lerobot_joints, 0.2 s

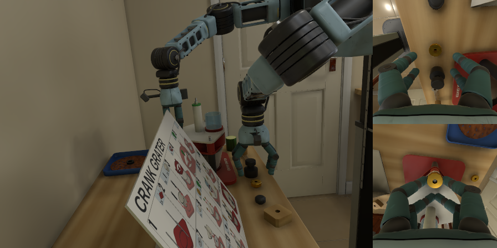R joints 90 12 -113 66 -81 69 -45, 542 -62 155, 0 0 -100, 13 -99 0, 23, tips 18 -19 131, 19 20 131, -19 6 127, -19 -6 127. L joints 67 27 -110 110 -122 71 86, 317 58 49, 0 1 -100, 99 -11 0, 66, tips 18 41 131, 19 -41 131, -19 -41 131, -19 41 131. Torso joints 808. Base. Camera 481 814 414, 2 -96 -27, -99 0 -10
{"right_j1.pos": 89.7, "right_j2.pos": 12.4, "right_j3.pos": -113.2, "right_j4.pos": 66.5, "right_j5.pos": -80.6, "right_j6.pos": 68.8, "right_j7.pos": -45.0, "right_grip.pos": 21, "right_thumb_x.pos": 18.4, "right_thumb_y.pos": -19.4, "right_thumb_z.pos": 130.6, "right_index_x.pos": 18.6, "right_index_y.pos": 20.0, "right_index_z.pos": 130.8, "right_middle_x.pos": -18.6, "right_middle_y.pos": 6.1, "right_middle_z.pos": 126.7, "right_ring_x.pos": -18.6, "right_ring_y.pos": -6.0, "right_ring_z.pos": 126.9, "left_j1.pos": 66.8, "left_j2.pos": 27.4, "left_j3.pos": -110.1, "left_j4.pos": 110.1, "left_j5.pos": -121.8, "left_j6.pos": 70.6, "left_j7.pos": 86.0, "left_grip.pos": 59, "left_thumb_x.pos": 18.1, "left_thumb_y.pos": 41.0, "left_thumb_z.pos": 131.2, "left_index_x.pos": 18.6, "left_index_y.pos": -41.1, "left_index_z.pos": 131.0, "left_middle_x.pos": -18.6, "left_middle_y.pos": -41.2, "left_middle_z.pos": 131.1, "left_ring_x.pos": -18.6, "left_ring_y.pos": 41.1, "left_ring_z.pos": 130.9, "t1.pos": 807.7, "forward.pos": 0.0, "left.pos": 0.0, "turn_left.pos": 0.0}

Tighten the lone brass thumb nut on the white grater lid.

{"right_j1.pos": 90.5, "right_j2.pos": 9.1, "right_j3.pos": -115.6, "right_j4.pos": 63.5, "right_j5.pos": -77.6, "right_j6.pos": 67.5, "right_j7.pos": -5.0, "right_grip.pos": 8, "right_thumb_x.pos": 18.5, "right_thumb_y.pos": -6.6, "right_thumb_z.pos": 125.9, "right_index_x.pos": 18.6, "right_index_y.pos": -0.2, "right_index_z.pos": 123.0, "right_middle_x.pos": -18.6, "right_middle_y.pos": -0.2, "right_middle_z.pos": 123.8, "right_ring_x.pos": -18.6, "right_ring_y.pos": -0.7, "right_ring_z.pos": 123.6, "left_j1.pos": 66.6, "left_j2.pos": 27.3, "left_j3.pos": -110.2, "left_j4.pos": 109.8, "left_j5.pos": -122.0, "left_j6.pos": 70.4, "left_j7.pos": 86.0, "left_grip.pos": 60, "left_thumb_x.pos": 18.1, "left_thumb_y.pos": 41.5, "left_thumb_z.pos": 131.1, "left_index_x.pos": 18.6, "left_index_y.pos": -42.1, "left_index_z.pos": 131.1, "left_middle_x.pos": -18.6, "left_middle_y.pos": -41.2, "left_middle_z.pos": 131.1, "left_ring_x.pos": -18.6, "left_ring_y.pos": 40.7, "left_ring_z.pos": 130.9, "t1.pos": 809.7, "forward.pos": -0.1, "left.pos": -0.1, "turn_left.pos": 0.0}
